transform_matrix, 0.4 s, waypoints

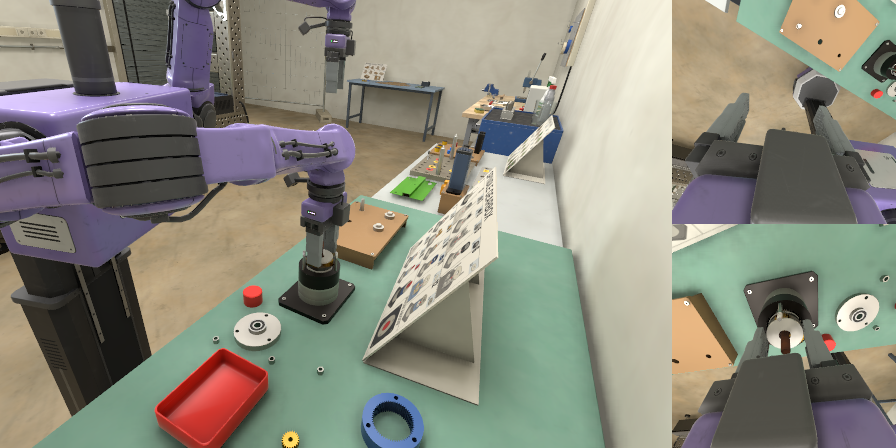R 456 27 113, 0 0 -100, -31 -95 0, 52. L 392 437 384, 0 0 -100, 0 -100 0, 94. Base. Camera 562 -557 488, -12 88 -46, 98 17 7
right matrix: 0.951 -0.309 -0.002 0.456 -0.309 -0.951 0.002 0.027 -0.003 -0.001 -1.000 0.113; gripper: 0.052
left matrix: 1.000 0.000 0.000 0.392 0.000 -1.000 0.000 0.437 0.000 0.000 -1.000 0.384; gripper: 0.094
base: 0.000 0.000 0.000

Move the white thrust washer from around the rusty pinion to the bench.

right matrix: 0.951 -0.309 -0.003 0.456 -0.309 -0.951 0.001 0.027 -0.003 -0.001 -1.000 0.124; gripper: 0.048
